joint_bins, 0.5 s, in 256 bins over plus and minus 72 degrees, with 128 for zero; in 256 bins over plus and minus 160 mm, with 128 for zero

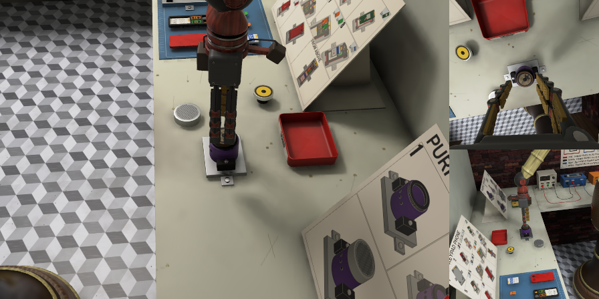R joints -17 34 39 67 1 40 -163, 656 196 103, -1 1 -100, 0 -100 -1, 60. Torso joints 382. Camera 685 -404 703, -3 66 -75, 100 7 2

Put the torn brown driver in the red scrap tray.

128 127 131 125 128 129 128 116 128
